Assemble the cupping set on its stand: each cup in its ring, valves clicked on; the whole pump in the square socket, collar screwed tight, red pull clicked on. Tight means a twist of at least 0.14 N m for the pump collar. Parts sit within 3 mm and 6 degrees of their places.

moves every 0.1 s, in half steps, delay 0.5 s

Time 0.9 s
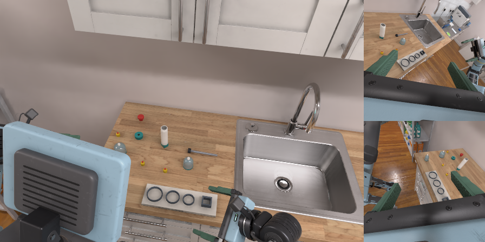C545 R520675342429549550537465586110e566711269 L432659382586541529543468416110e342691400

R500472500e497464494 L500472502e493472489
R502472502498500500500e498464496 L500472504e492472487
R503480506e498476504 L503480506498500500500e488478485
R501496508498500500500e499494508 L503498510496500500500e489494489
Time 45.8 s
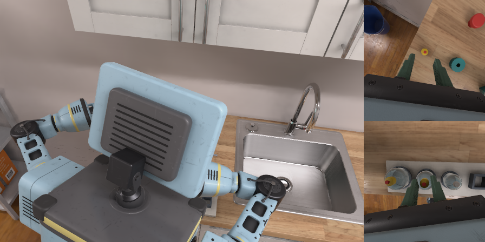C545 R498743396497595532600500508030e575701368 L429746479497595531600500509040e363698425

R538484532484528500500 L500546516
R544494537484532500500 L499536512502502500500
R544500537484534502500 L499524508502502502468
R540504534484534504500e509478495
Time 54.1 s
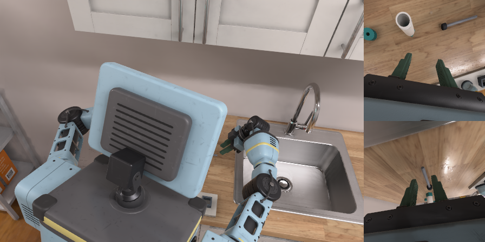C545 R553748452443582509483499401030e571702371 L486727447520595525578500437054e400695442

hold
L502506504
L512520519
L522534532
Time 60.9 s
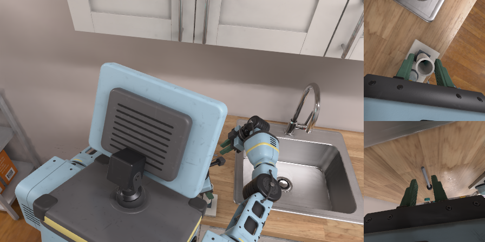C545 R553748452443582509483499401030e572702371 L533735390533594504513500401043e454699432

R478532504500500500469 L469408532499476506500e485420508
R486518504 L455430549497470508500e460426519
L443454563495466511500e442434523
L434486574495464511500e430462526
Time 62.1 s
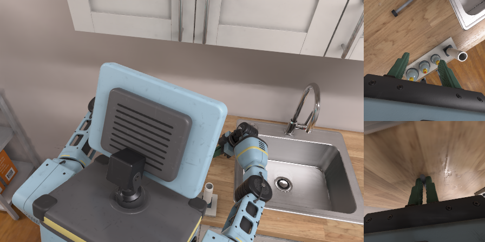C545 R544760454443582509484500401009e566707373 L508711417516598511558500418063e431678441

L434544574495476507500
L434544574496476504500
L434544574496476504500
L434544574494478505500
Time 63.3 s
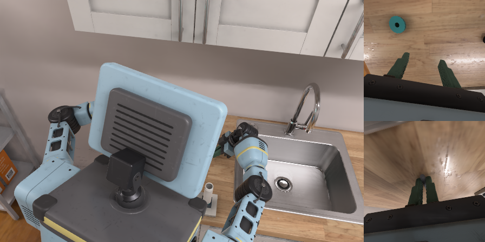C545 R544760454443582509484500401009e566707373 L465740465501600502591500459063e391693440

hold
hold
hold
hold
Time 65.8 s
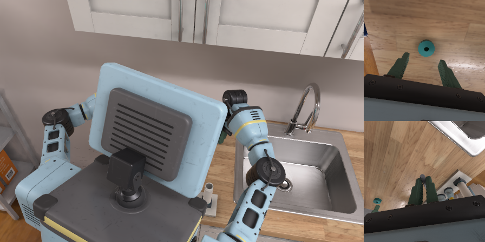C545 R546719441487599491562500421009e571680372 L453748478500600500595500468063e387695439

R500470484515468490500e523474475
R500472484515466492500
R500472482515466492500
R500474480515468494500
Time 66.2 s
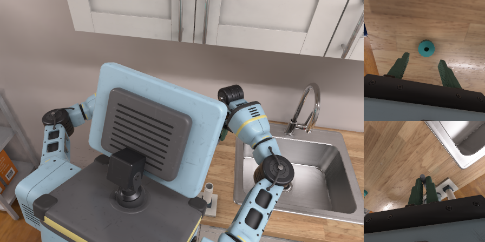C545 R546712438497600498577501436009e574676370 L453748478500600500595500468063e387695439

R498474480517468494500
R498476480517468494500
R498478480518468496500
R498480478516468498500
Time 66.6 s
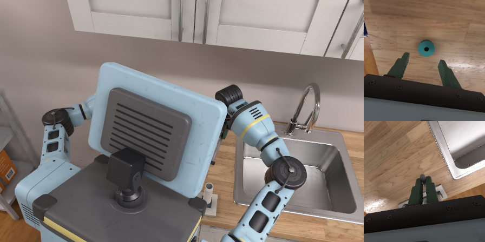C545 R547705434504599511592500461009e581669363 L453748478500600500595500468063e387695438

R497482476516466500500
R495482474518466500500
R495484472518468502500
R493486473518468502500
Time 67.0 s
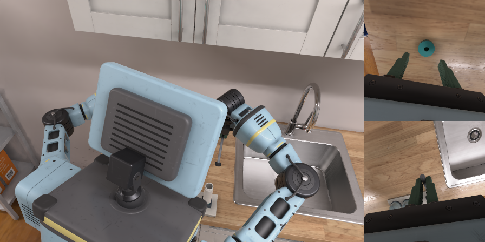C545 R546700430504597523598500482009e586668358 L453748478500600500595500468063e387695438

R493486471517466504500e530526460
R492488469517466504500
R494490466517468504500
R494490464517468506500
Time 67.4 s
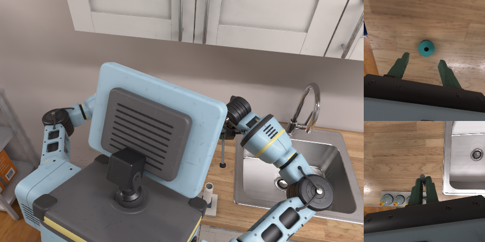C545 R545696425497593537600500507009e593669350 L453748478500600500595500468063e387695438

R492492463515466508500
R492494461515466508500
R491494457515468510500
R491496455515468510500
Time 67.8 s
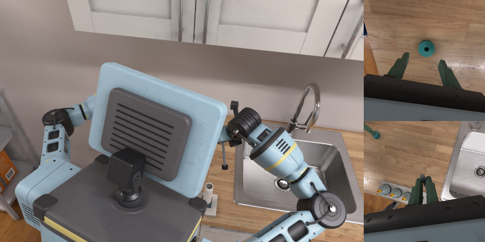C545 R544694418484587546595500532009e599674341 L453748478500600500595500468063e387695439

R490498451513466511500
R488500449513466513500
R490502445512466515500
R490502443512466515500
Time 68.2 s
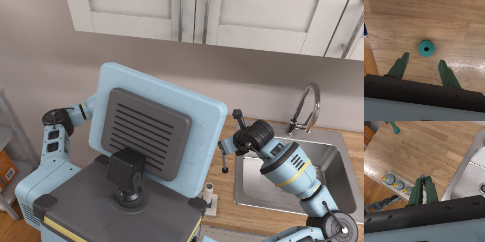C545 R542692409467580551584500554009e605680330 L453748478500600500595500468063e387695439

R489502439510468515500
R489502437510468515500
R491502435508468515500
R491502437508470513500e498506448
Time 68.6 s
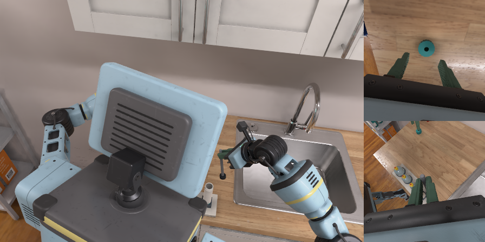C545 R539691397445569547566500576009e609688315 L453748478500600500595500468063e387695439

R494502460505480507500e500500464
R498502486
hold
hold
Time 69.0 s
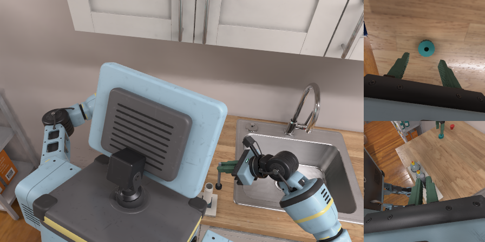C545 R537692385430560539548500588009e609691305 L453748478500600500595500468063e387695439

hold
hold
R498500484500494504500
R497500470503488506500
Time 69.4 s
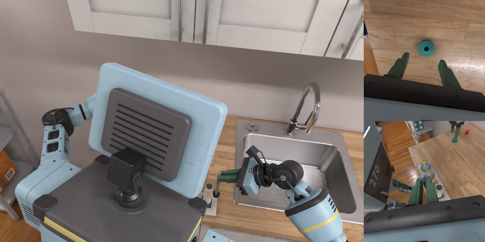C545 R536692378423555532538500593009e609692297 L453748478500600500595500468063e387695439

R497502476502490504500
R497500490500496502500
hold
hold
R498502518
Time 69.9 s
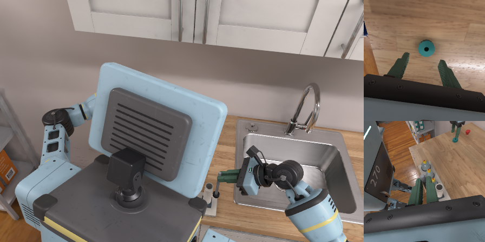C545 R536692376421554530535500594009e609692294 L453748478500600500595500468063e387695439

R494504537
R488506554
R487506562
R488508556
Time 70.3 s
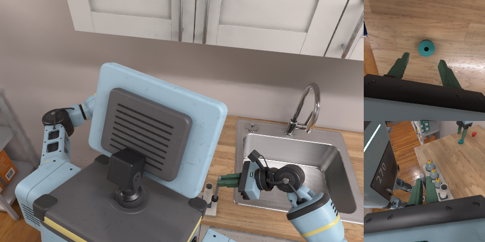C545 R535692374419553527532500595009e609692294 L453748478500600500595500468063e387695439

R492510539
R496516521
R499520506
R500522500
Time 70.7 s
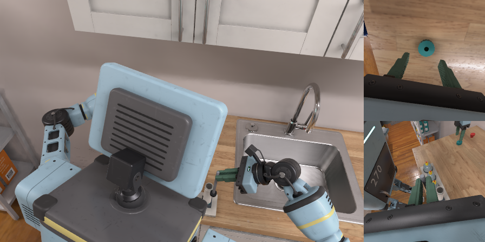C545 R534693381419553527532500595009e609695302 L453748478500600500595500468063e387695439

R500518500
R500510500
hold
hold
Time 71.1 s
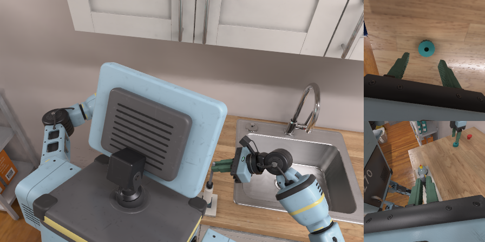C545 R532695390419553527532500595009e608697312 L453748478500600500595500468063e387695439

hold
R500520500
R500544500
R502566500
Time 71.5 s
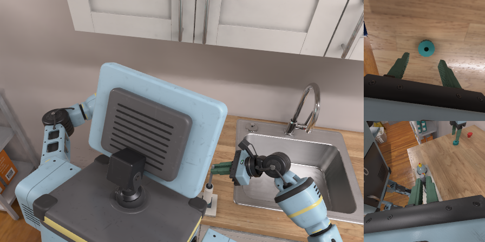C545 R532699390420553527532500595009e608699311 L453748478500600500595500468063e387695439

R502578500e498520480
R500574500
R500562500
R500544500
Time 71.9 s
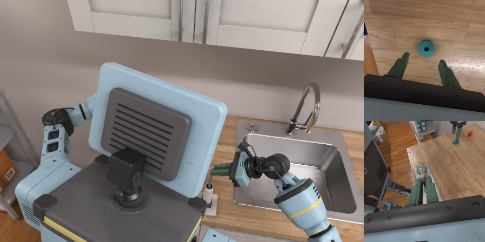C545 R532704390420553527532500595009e608701309 L453748478500600500595500468063e387695439

R500532500
R500516500
R500508500
hold
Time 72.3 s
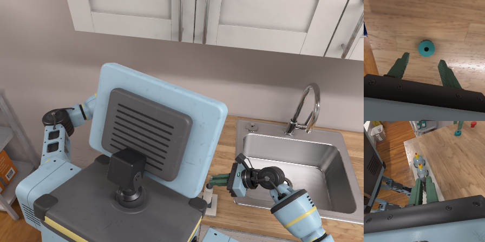C545 R532719389419552527532500595009e608705305 L453748478500600500595500468063e387695439

hold
R500500500500500500500
hold
hold
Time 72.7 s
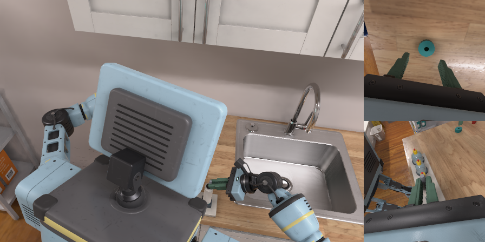C545 R532722389419552528532499595009e607706305 L453748478500600500595500468063e387695439

hold
R500500500
hold
hold
hold
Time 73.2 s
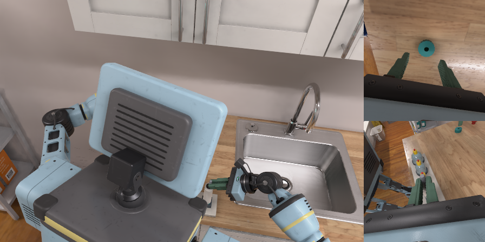C545 R532722389419552528532499595009e607706305 L453748478500600500595500468063e387695439

R500500500500500500515
R500500500500500500513
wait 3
R508492499500500498500 L503510506
R520478500498502498500 L507526511
R529468505498512496500 L508538513
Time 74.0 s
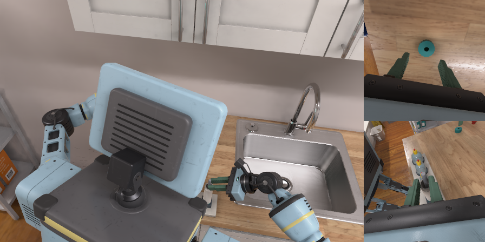C545 R532722389419552528532499595022e607706305 L453748478500600500595500468063e387695439

R534466514497522490500 L505542511
R536468520495530489500 L503540506
R537474524495532489500 L502534502500500500471
R535478526493534489500 L500524500
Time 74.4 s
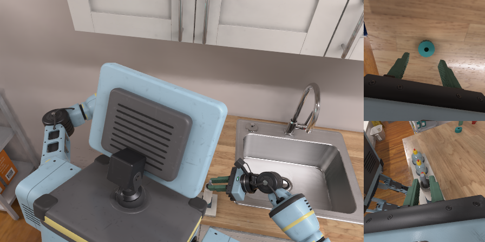C545 R534721389420553528532499595022e608705304 L454749479500600500595500468063e389696439

R535478524493534489500
R533478522493534489500
R533480522491534491500
R531482521491534491500
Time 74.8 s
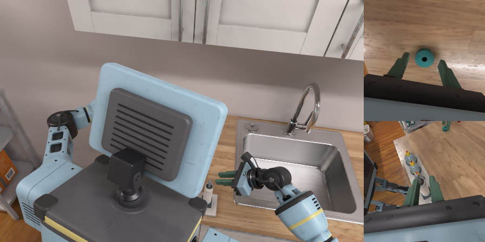C545 R540714392427558537546500589022e609701302 L455757481500600500595500468063e390699439

R531482521491534491500 L500500502500500500493
R530482519489534491500
R530482517489534493500 L500500500
R528482517489534493500 L502486498
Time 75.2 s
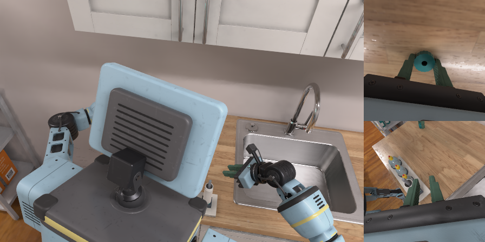C545 R549709398446567552569499572022e609695303 L455760481500600499595500468040e391700439

R530482517487534493500 L505466493500498500500
R530482517487532495500 L516442484500494500500
R530484515487532495500e496474533 L529426471500490500500
R530482515487534495500 L538416460500488500500
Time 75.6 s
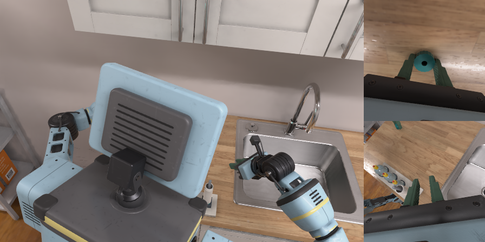C545 R555706402463573557583499555022e609692307 L455760481500600499595500468040e391700439

R528482515488534497500 L539412457500488500500
R528482515488534497500 L541412457498486500500
R530482515486534500500 L543414455498484500500
R530480515486534500500 L545416451498482500500e533456508
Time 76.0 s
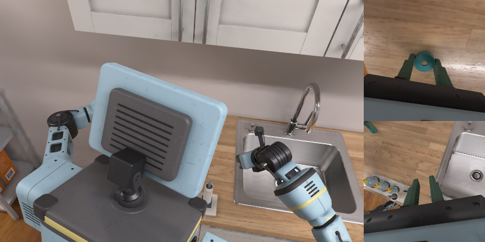C545 R561702405480579557594500533022e609688313 L456753480500600500595500470040e391698439

R530480515486534500500 L550422446500480500500e535440506
R530478515488534501500 L556430441500480500504e541432503
R532478517488534503500 L559440435498478500500e544440501
R532478517488532503500 L565454430498478500500e552458500
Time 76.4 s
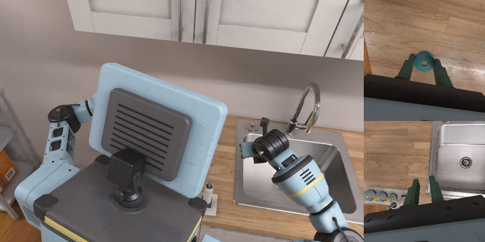C545 R567698409497585552600499508022e608683321 L465734471500600500598500480040e394691441

R532476518488530503500e483466530 L568466428500478500500e560468499
R530476517490526503500e484460522 L570476424500478498500e562460495
R524480513492520503500e488468515 L572486421500478498500e561460491
R515486508496512500500 L574492421500480498500
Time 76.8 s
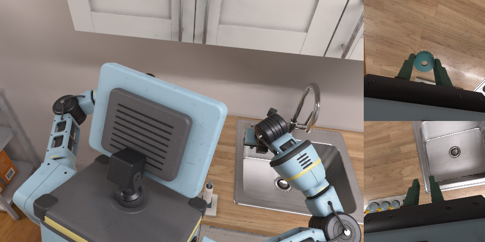C545 R575693412510591541598499479022e604677331 L477715457500600500600500496040e405676442

R506496503 L574500421498480500500
L574502421498480500500
L574502421500482500500
L572504421500482498500
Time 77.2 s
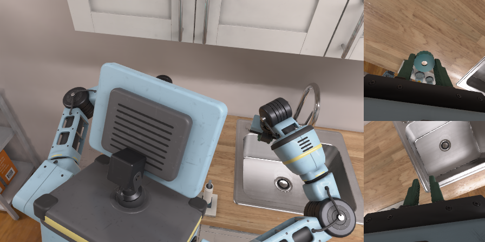C545 R581689416514594532592499460022e602671335 L490709443499600500599501511040e415670442

L572508421500482498500
L572510421500484498500
L574510421500486500500
L570512426500486500500
